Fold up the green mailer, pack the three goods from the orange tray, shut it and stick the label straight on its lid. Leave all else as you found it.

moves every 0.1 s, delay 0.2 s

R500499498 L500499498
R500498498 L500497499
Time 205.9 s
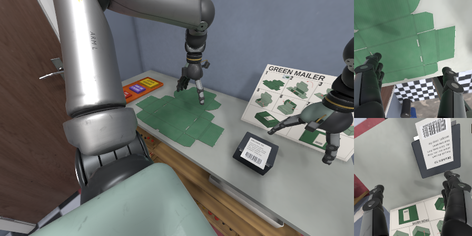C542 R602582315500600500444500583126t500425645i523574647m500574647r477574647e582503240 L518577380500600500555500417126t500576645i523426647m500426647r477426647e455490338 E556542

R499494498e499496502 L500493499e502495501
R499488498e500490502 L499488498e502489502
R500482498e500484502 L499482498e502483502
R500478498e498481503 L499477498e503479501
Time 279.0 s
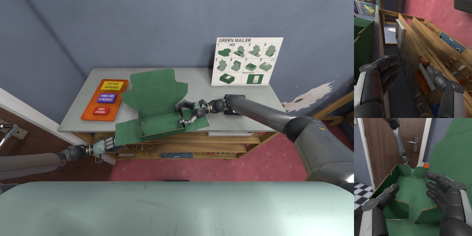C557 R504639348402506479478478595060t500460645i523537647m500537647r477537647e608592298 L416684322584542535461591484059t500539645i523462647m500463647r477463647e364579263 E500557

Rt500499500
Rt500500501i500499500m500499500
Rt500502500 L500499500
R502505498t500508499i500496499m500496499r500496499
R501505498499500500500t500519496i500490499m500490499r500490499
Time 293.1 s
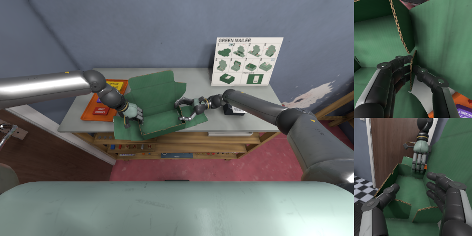C557 R504639352404507473472470591059t500461645i523537647m500537647r477538647e601589305 L447647345519597516403521490000t500507643i523491646m500493646r477495647e376551295 E500557

R500506499497500499500
R499507499497500499500
R499508499497500499500
R499509499496500499500
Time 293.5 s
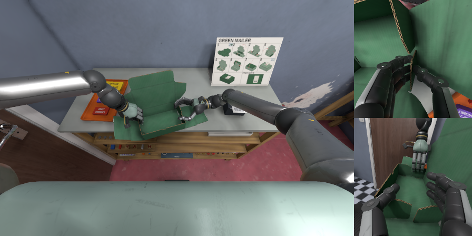C557 R504639352404507473472473592059t500461645i523537647m500537647r477538647e600589305 L447647345519597516403521490000t500507643i523491646m500493646r477494647e376551295 E500557

R499510499496500499500t500497501
R497509497
R496509496
R497509496t500497500
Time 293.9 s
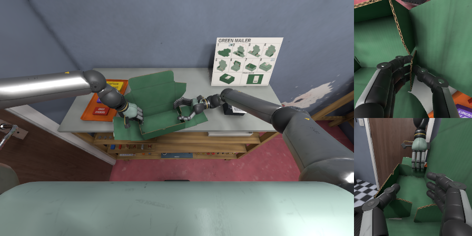C557 R503640353404507472471479593058t500462645i523537647m500537647r477538647e597589307 L447647345519597516403521490000t500507643i523491646m500493646r477494647e376551295 E500557

hold
hold
Rt500497500
Rr500499500 Lt500481489i500512495m500512494r500513493
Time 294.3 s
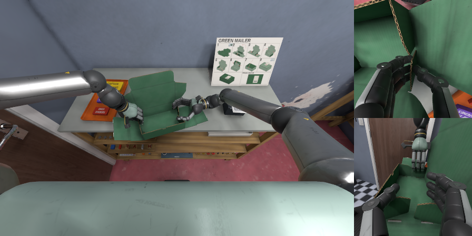C557 R502640353404507472471479593059t500461645i523537647m500537647r477538647e597590307 L447647345519597516403521490000t500507643i523491646m500493646r477494647e376551296 E500557

L500499500t500493497i500504498m500504498r500505498
L500498500t500501500i500499500m500499500r500499500
L500497500
L500497500m500499500r500499500
Rt500497499 L500497500t500500499i500499500
Rr500498499 L500493499t500502500i500497500m500497500r500497500
L499475496t500507500i500493500m500494500r500492500
